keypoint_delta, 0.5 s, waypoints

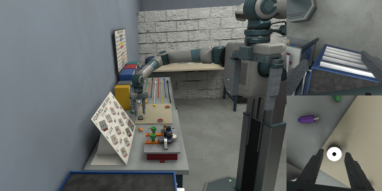R -58 628 1421, 0 100 0, 93 0 36, 51. L 315 235 603, 0 100 0, 31 0 -95, 128. Base. Camera 684, -2 33 94, 100 5 0

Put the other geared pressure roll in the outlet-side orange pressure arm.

R500525500500500500500500500 L500500500500500500500500500 B500500500
